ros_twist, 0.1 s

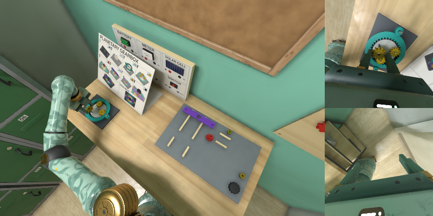R 504 -403 187, 0 0 -100, 0 -100 0, 110. L 55 745 83, 0 -1 -100, 77 64 -1, 39. Camera 275 229 776, 18 41 -89, 88 -46 -4

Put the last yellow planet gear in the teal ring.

right_twist: {linear: {x: 0.000, y: 0.000, z: 0.000}, angular: {x: 0.00, y: 0.00, z: 0.00}}
right_gripper: {position: 0.110}
left_twist: {linear: {x: -0.009, y: 0.006, z: 0.000}, angular: {x: 0.00, y: 0.00, z: 0.00}}
left_gripper: {position: 0.025}
